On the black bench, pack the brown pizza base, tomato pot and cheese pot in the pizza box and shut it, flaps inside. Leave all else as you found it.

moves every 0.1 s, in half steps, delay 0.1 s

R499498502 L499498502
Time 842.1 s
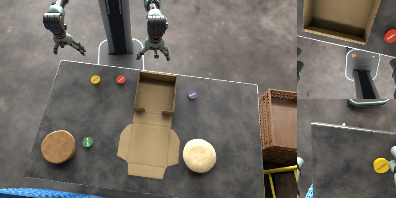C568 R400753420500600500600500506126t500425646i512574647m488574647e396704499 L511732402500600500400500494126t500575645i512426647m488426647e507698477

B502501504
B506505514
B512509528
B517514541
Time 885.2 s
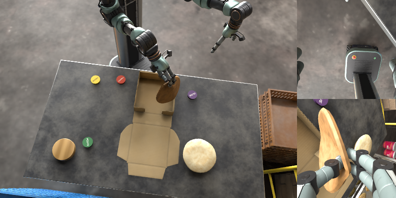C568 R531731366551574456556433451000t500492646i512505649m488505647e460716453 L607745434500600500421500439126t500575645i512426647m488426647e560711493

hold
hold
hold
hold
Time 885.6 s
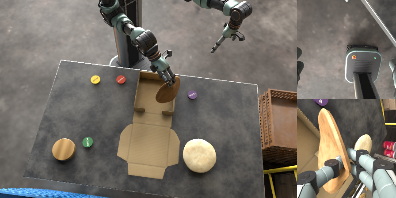C568 R531731366551574456556433451000t500492646i512506649m488505647e460716453 L607745434500600500421500439126t500575645i512426647m488426647e560711493

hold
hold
R496520498503498503500
R495544496506496507500
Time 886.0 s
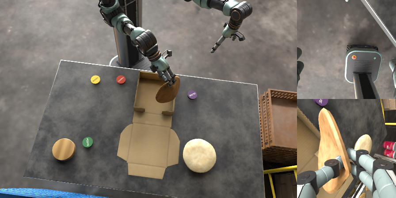C568 R531731366551574456556433451000t500492646i512506649m488505647e460716453 L607745434500600500421500439126t500575645i512426647m488426647e560711493

R495560496509494510500
R493562497511494514500
R485562504513494516500
R477556512514496519500
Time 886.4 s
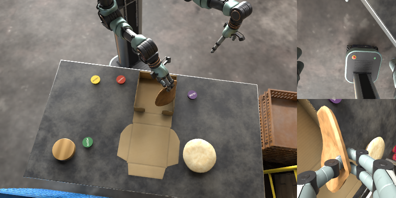C568 R530744365546581464563442449000t500492646i512505649m488505647e457716449 L607745434500600500421500439126t500575645i512426647m488426647e560711493

R472552520515498520500
R467548525516500522500
R464546528516500522500
R465546531516500522500
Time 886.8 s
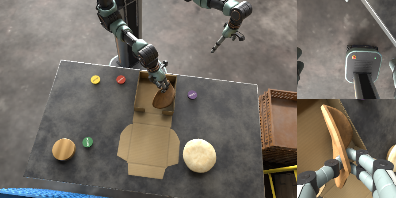C568 R524755369534590474572457445000t500492646i512505649m488505647e457717447 L607745434500600500421500439126t500575645i512426647m488426647e560711493

R464548528518500523500
R467550527518500523500
R468552523518500523500
R473554523517500525500
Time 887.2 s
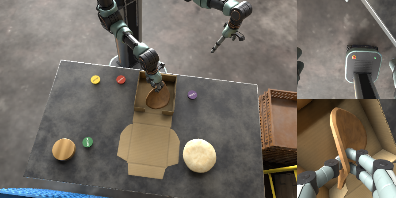C568 R516766375519597485577476441000t500491647i512505648m488505647e457716447 L607745434500600500421500439126t500575645i512426647m488426647e560711493

R473554521517500525500
R475554522518500523500
R477548518517500521500
R481538514513500516500
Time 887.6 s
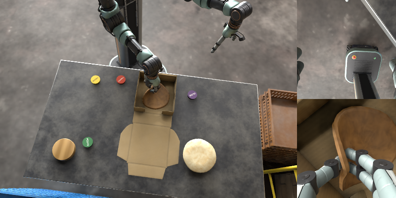C568 R511777380502600499579497439000t500491647i512505648m488505647e460716444 L607745434500600500421500439126t500575645i512426647m488426647e560711493

R488520508507500509500
hold
hold
hold
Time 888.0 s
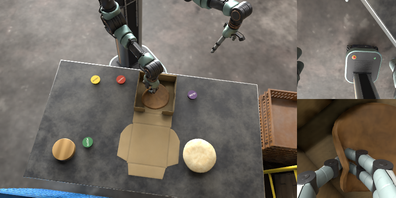C568 R509781381496600503579505439000t500491647i512505648m488505647e462716442 L607745434500600500421500439126t500575645i512426647m488426647e560711493

hold
hold
hold
Rt500503498i500499499m500502500
Rt500479501i500522502m500523502
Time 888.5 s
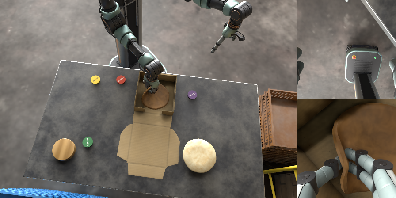C568 R509781381496600503579505439000t500491647i512504648m488505647e462716442 L607745434500600500421500439126t500575645i512426647m488426647e560711493

Rt500464500i500544500m500538501
Rt500460498m500541499
Rt500471497i500526498
Rt500486498i500516497m500517498
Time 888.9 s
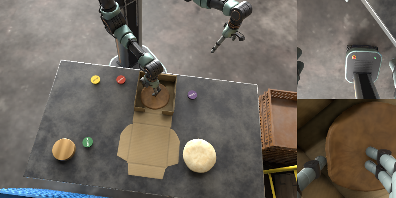C568 R509781381496600503579505439070t500455647i512542649m488541648e462716442 L607745434500600500421500439126t500575645i512426647m488426647e560711493

hold
hold
hold
hold
R502480501500496500500
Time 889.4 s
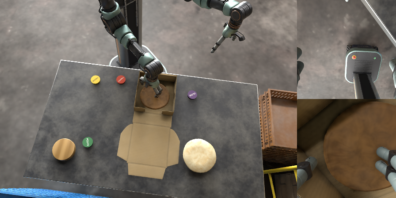C568 R509781381496600503579505439089t500446646i512553647m488553647e462716442 L607745434500600500421500439126t500575645i512426647m488426647e560711493

R503454497500492500500
R494430499498478499500
R477422508499464497500
R450440520501452498500
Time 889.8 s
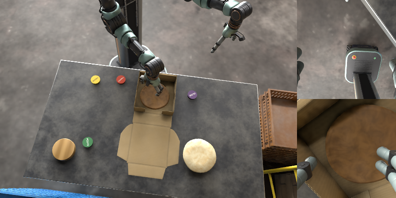C568 R509773380496600502583504445090t500446646i512553647m488553647e462716442 L607745434500600500421500439126t500575645i512426647m488426647e560711493

R427468527501446498500
R411488535501440498500
R405494537500438496500
R405500539500438496500
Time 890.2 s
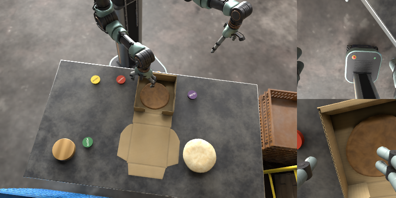C568 R496765385497600501598503478090t500446646i512553647m488553647e449717447 L607745434500600500421500439126t500575645i512426647m488426647e560711493

R405504539501440498500
R410522537501446498500
R418540534499452497500
R434546526499466497500
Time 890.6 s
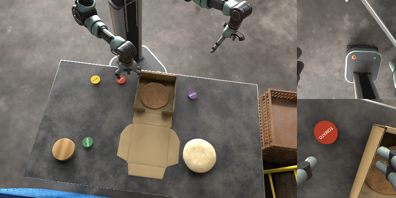C568 R477767393500600500598500521090t500446646i512553647m488553647e423711450 L607745434500600500421500439126t500575645i512426647m488426647e561711493

R454540520500478500500
R476524511500488500500
R491510507
hold
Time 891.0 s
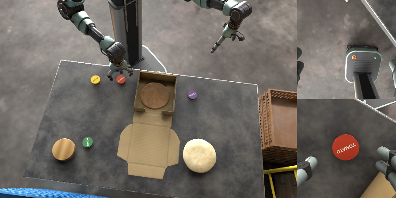C568 R467775397501600500592499539090t500446646i512553647m488553647e411705452 L607745434500600500421500439126t500575645i512426647m488426647e561711493

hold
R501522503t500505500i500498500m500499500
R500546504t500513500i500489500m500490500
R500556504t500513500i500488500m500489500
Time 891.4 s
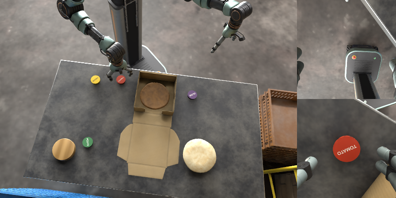C568 R467777397501600500592499539089t500447646i512553647m488553647e411705453 L607745434500600500421500439126t500575645i512426647m488426647e561711493

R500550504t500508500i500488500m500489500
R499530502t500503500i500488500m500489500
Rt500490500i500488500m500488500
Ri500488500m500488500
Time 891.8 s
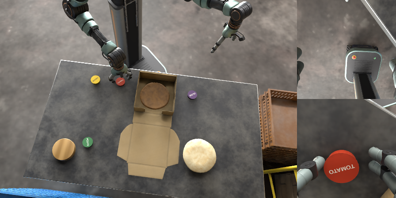C568 R467787398501600500592499539064t500458646i512539647m488540647e416708455 L607745434500600500421500439126t500575645i512426647m488426647e561711493

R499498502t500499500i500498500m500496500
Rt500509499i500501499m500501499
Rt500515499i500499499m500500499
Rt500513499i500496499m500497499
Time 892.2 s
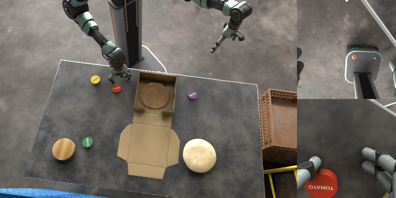C568 R467787398501600500592499539060t500455646i512532647m488532647e416708455 L607745434500600500421500439126t500575645i512426647m488426647e561711493

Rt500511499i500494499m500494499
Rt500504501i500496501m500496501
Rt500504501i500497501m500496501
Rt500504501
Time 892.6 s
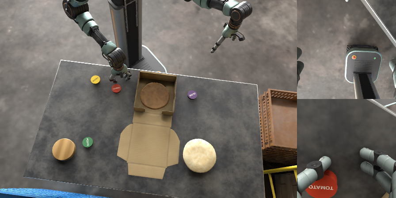C568 R467787398501600500592499539042t500468645i512527646m488528646e416708455 L607745434500600500421500439126t500575645i512426647m488426647e561711493

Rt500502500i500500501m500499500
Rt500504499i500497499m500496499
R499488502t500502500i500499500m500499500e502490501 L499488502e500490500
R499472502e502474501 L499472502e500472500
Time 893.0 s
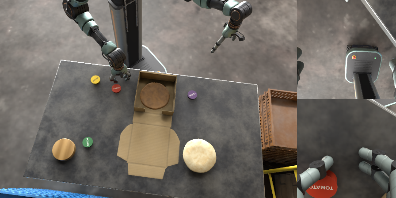C568 R467787398501600500592499539038t500471645i512526647m488526647e416708455 L607745434500600500421500439126t500575645i512426647m488426647e561711493

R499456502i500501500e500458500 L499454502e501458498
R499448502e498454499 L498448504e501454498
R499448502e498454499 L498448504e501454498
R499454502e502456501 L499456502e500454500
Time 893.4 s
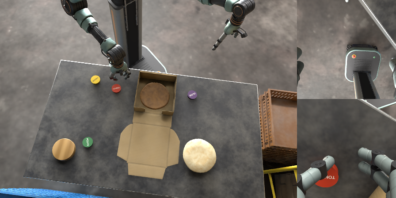C568 R467779398501600500592499539035t500473646i512525647m488526647e415701455 L607737434500600500421500439126t500575645i512426647m488426647e561704493

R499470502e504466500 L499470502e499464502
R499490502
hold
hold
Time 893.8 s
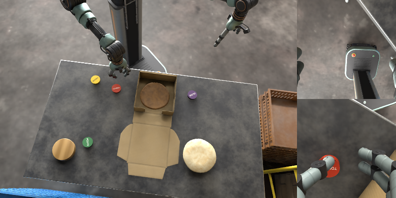C568 R467773398501600500592499539036t500473646i512526646m488526647e416694455 L607731434500600500421500439126t500575645i512426647m488426647e560697493

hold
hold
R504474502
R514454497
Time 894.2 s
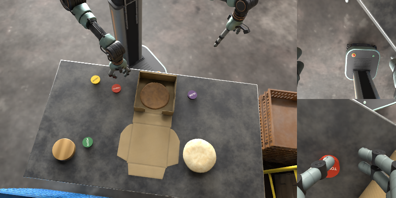C568 R467773398501600500592499539036t500473646i512526646m488526647e416694455 L607731434500600500421500439126t500575645i512426647m488426647e560697493

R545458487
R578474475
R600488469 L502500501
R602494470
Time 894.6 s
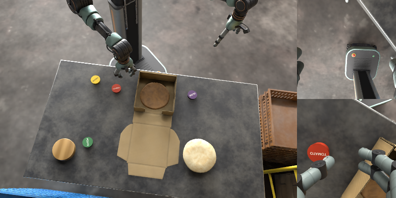C568 R478766394501600500592499539036t500473646i512526646m488526647e423697454 L607731434500600500421500439126t500575645i512426647m488426647e560697493

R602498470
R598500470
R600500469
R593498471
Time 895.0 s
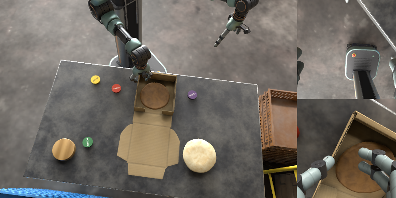C568 R499766387500600500592500539036t500473646i512526646m488526647e447703451 L607731434500600500421500439126t500575645i512426647m488426647e561697493

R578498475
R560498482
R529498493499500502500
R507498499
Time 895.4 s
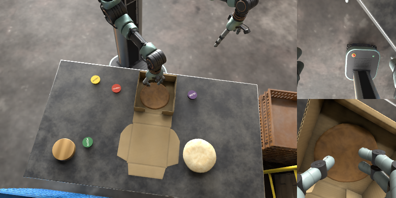C568 R514766382500600500592500539036t500473646i512526646m488526647e464702445 L607731434500600500421500439126t500575645i512426647m488426647e560697493

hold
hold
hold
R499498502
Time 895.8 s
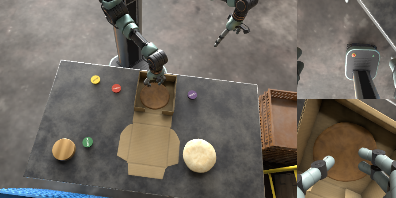C568 R514766382499600500592501539036t500473646i512526646m488526647e465702445 L607731434500600500421500439126t500575645i512426647m488426647e560697493

R486498503t500492500i500508500m500508500
R462496503t500484500i500517500m500517500
R429496502t500476500i500524500m500524500
R406494501t500480500i500521500m500521500
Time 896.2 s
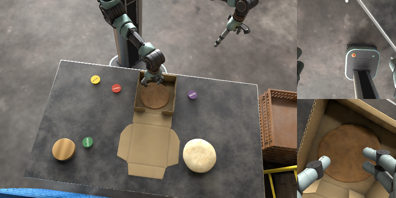C568 R510766382499600500592501539056t500463646i512536647m488536647e462702445 L607731434500600500421500439126t500575645i512426647m488426647e560697493

R393494501i500513500
R390494502m500506499
R388498502
R391502501
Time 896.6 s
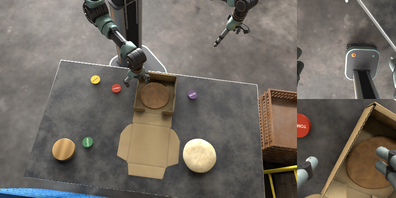C568 R488765383500600500592500539088t500447646i512552647m488552647e442702445 L607731434500600500421500439126t500575645i512426647m488426647e560697493

R396514503
R403534504
R419544502
R438544502
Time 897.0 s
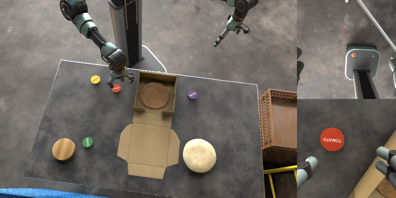C568 R467770383500600500592500539089t500447646i512552647m488553646e418696442 L607731434500600500421500439126t500575645i512426647m488426647e561697493

R462530501
R481514503
hold
hold
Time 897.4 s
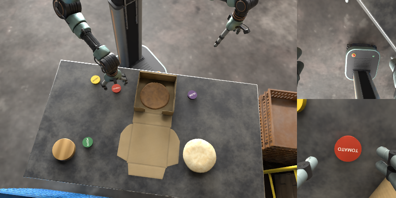C568 R461775383500600500592500539089t500447646i512552647m488553646e412692441 L607731434500600500421500439126t500575645i512426647m488426647e561697493

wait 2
R503512503t500505500i500497500m500495500
R503528503499498497500t500506500i500489500m500488500
R503540503t500510500m500489500
R501542503t500502500i500499500m500499500
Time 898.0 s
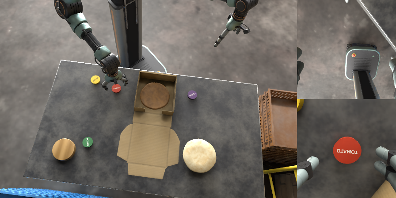C568 R461778383500600500592500539082t500450646i512549647m488548646e414693442 L607731434500600500421500439126t500575645i512426647m488426647e561697493

R501538503t500498500i500498500m500497500
R501530503t500499500i500497500
R499518502t500502500
Rt500504500
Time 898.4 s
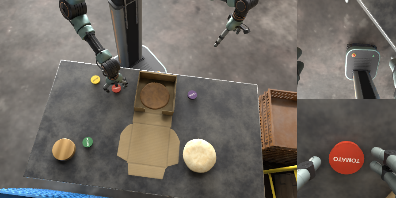C568 R461786383501600500592499540074t500452646i512544647m488543646e418696443 L607731434500600500421500439126t500575645i512426647m488426647e561697493

R499498502t500504500
Rt500500499i500499500m500499500
Rt500504500i500496500m500496500
Rt500501500i500499500m500499500
Rt500503500i500497500m500497500
Rt500510500i500490500m500490500
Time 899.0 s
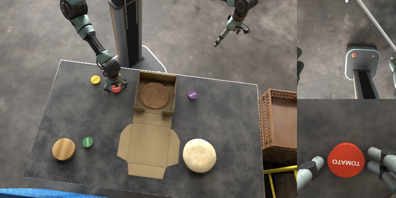C568 R461787383501600500592500540065t500457646i512539647m488539646e418696443 L607731434500600500421500439126t500575645i512426647m488426647e561697493

Rt500512500i500488500m500488500
Rt500512500i500489500m500488500
Rt500505500m500495500
Rt500502499i500498499m500499500
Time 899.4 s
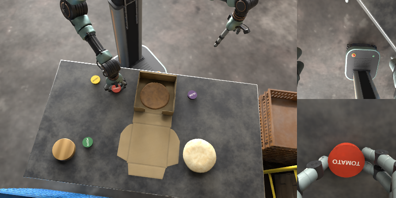C568 R461787383501600500592499540046t500467646i512530647m488530647e418696443 L607731434500600500421500439126t500575645i512426647m488426647e561697493

Rt500506498i500496498m500497499
Rt500510498i500494498m500495499
Rt500510498i500493498m500494498
Rm500493498
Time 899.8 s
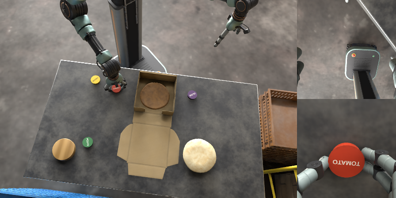C568 R461787383501600500592500540045t500468645i512530646m488530647e418696443 L607731434500600500421500439126t500575645i512426647m488426647e561697493

Ri500492498
Ri500492499
Rm500494499
R499484502
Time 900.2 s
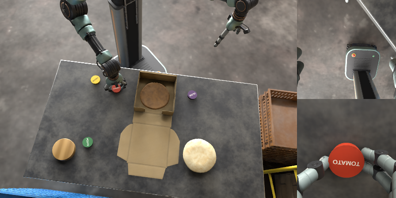C568 R461787383501600500592500540044t500468645i512529646m488529646e418696443 L607731434500600500421500439126t500575645i512426647m488426647e561697493

R499460502
R504432502
R514410502
R539412501
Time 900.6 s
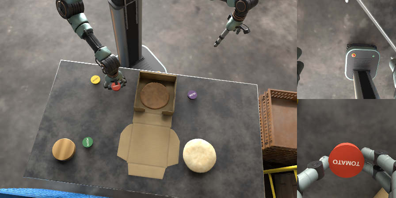C568 R462777383501600499592500540044t500468645i512529647m488529646e415694443 L607731434500600500421500439126t500575645i512426647m488426647e561697493

R571434502
R598464499
R612484498
R614496499
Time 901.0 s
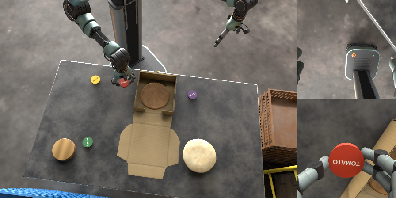C568 R477766383501600500592499540044t500468645i512529647m488529646e422697443 L607731434500600500421500439126t500575645i512426647m488426647e561697493

R610500502
R608500501
R608498501
R596498500
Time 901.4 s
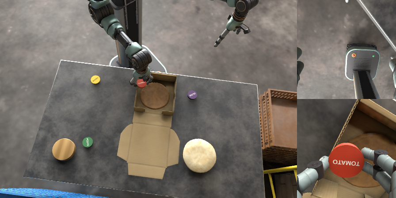C568 R500766382500600500592500540044t500468645i512529647m488529646e448703445 L607731434500600500421500439126t500575645i512426647m488426647e560697493

R579498499
R550498500
R522498501
hold
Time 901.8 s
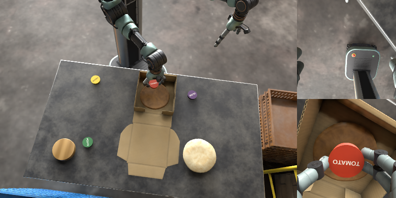C568 R514766382500600500592500540044t500468645i512529647m488529646e464702445 L607731434500600500421500439126t500575645i512426647m488426647e560697493

hold
hold
hold
R499520502
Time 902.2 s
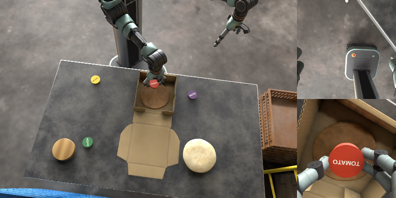C568 R514766382501600500592500540044t500468645i512529647m488529646e465702445 L607731434500600500421500439126t500575645i512426647m488426647e560697493

R499542502
R497560501
R497562501
R499552502
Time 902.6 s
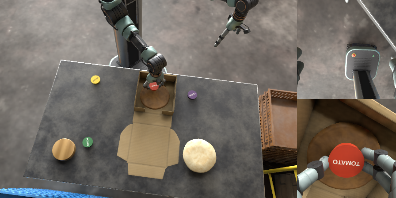C568 R514775382500600500592500540044t500468645i512529647m488529646e465702443 L607731434500600500421500439126t500575645i512426647m488426647e560697493

R499538502
R500524500
R499518502
R499508502
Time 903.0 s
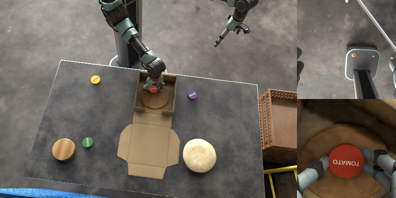C568 R514783382501600500592500540044t500468645i512529647m488529646e465702441 L607731434500600500421500439126t500575645i512426647m488426647e560697493

hold
R499498502
hold
Rt500507499i500495499m500495499
Rt500502500i500498500m500498500
Rt500499500i500501500m500501500
Rt500498500i500502500m500502500
Rt500497500i500503500m500504500
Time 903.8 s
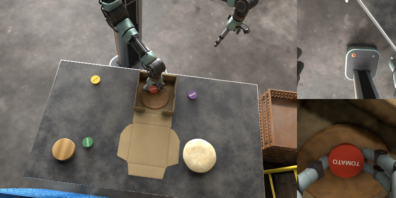C568 R514784382501600500592500540046t500467646i512530647m488529646e465702441 L607731434500600500421500439126t500575645i512426647m488426647e560697493

Rt500496500i500504500m500504500
Rt500488500i500513500m500512500
Rt500481500i500520500m500520500
Rt500485500i500518500m500518500
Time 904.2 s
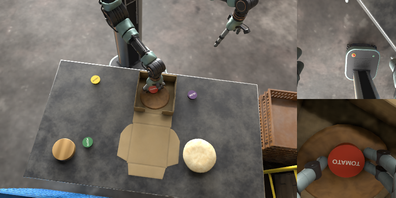C568 R514784382501600500592500540056t500461646i512535647m488535646e465702441 L607731434500600500421500439126t500575645i512426647m488426647e560697493

hold
hold
hold
hold
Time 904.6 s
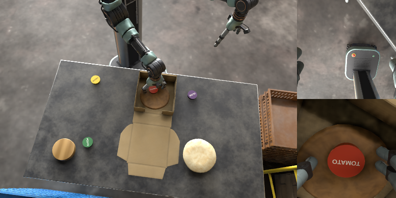C568 R514784382501600500592500540089t500447646i512552647m488552647e465702441 L607731434500600500421500439126t500575645i512426647m488426647e560697493

hold
R499494502
R499472502
R497446503
R488420503
R473410506
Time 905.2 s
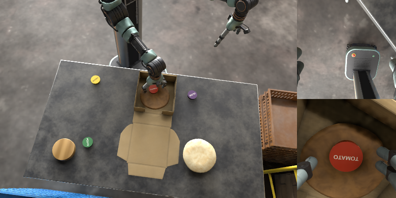C568 R514779382501600500592500540089t500447646i512553647m488552647e465702443 L607731434500600500421500439126t500575645i512426647m488426647e560697493

R443428510
R411456514
R390484518
R387496519
